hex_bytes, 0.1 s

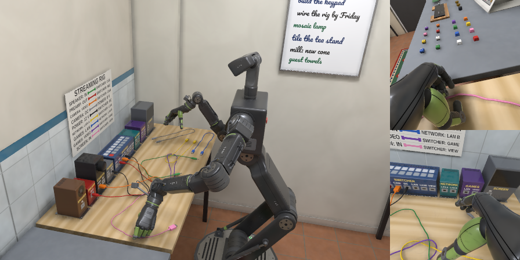R -101 846 1899, -22 88 -42, -87 2 49, 96, tips 15 -12 123, 21 106 124, 4 106 125, -13 107 122, -28 104 102. L -218 1012 1126, -41 91 2, 4 0 100, 14, tips 17 -26 106, 17 -67 108, 7 -43 74, -10 -40 66, -22 -40 59. Base. Camera 1826, 2 42 91, 100 -4 0

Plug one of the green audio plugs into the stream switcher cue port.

8008008008008008000008008008008008008008008008008008008008008008008138187C67FA7FE80CDA3800800800800800800800800800800800800800800800800800800
